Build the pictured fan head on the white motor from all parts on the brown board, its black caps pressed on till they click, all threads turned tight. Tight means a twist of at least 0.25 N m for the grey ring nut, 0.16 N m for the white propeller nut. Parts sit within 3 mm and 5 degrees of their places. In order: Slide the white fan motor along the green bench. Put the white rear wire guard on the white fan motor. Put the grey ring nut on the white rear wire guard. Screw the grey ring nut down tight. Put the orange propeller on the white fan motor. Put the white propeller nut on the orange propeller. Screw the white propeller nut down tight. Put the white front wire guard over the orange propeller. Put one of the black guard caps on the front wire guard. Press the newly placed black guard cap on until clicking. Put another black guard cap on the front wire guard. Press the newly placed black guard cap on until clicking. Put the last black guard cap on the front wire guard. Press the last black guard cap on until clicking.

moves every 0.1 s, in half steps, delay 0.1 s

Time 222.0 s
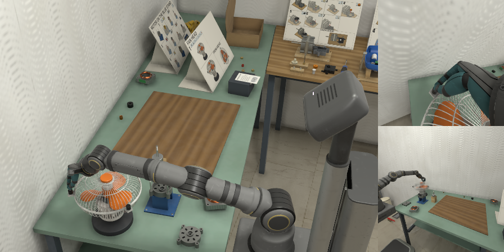C536 R397773541464591479450500587000t512534604i514541605m506537555e504736504

R561414491497500507500t500482502i498520502m500500505e551400446
R586426481495500509500t500471501i498530501
R596436478495500509500t500473500i499529500m500500505
R590450479495500507500m500499503
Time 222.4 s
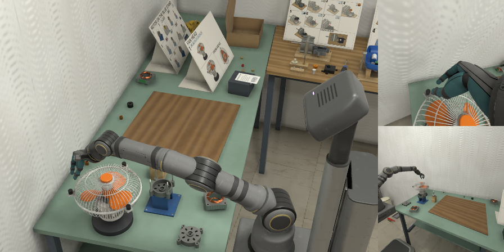C536 R408759539460589477450499587023t513515606i512564607m506537559e515718495

R574462483495500505500m500500502
R547476489
hold
hold
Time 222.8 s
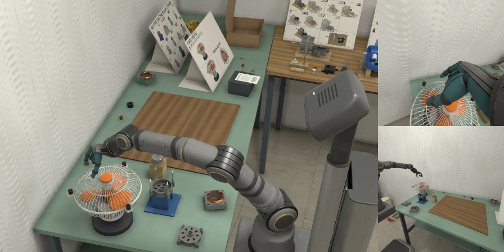C536 R419752536457587475450500587040t513504605i513575606m506536562e525709492

R500500502
hold
hold
hold
